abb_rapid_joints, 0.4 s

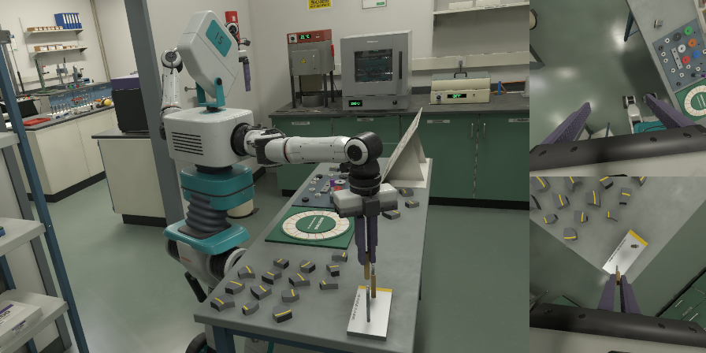R joints 76 134 -78 39 -85 98 -144, -180 -774 1007, 0 0 -100, 77 -64 0, 11. L joints 157 24 -137 66 -35 108 -155, 438 243 1277, 0 0 -100, 0 -100 0, 128. Torso joints 345. Base. Camera -937 -1218 1519, 68 66 -32, 67 -73 -10
T_ROB_R: MoveAbsJ [76.2,133.8,-78.5,39.1,-84.8,98.3,-143.9], vmax, fine, tool0;
T_ROB_R: g_MoveTo 11.3;
T_ROB_L: MoveAbsJ [156.5,23.7,-137.2,66.1,-34.5,107.5,-154.7], vmax, fine, tool0;
T_ROB_L: g_MoveTo 128.0;
Set_torso [345.1];
Set_base [0.0,0.0,0.0];

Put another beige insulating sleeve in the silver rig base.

T_ROB_R: MoveAbsJ [76.6,133.0,-79.3,37.6,-85.2,97.5,-144.9], vmax, fine, tool0;
T_ROB_R: g_MoveTo 7.5;
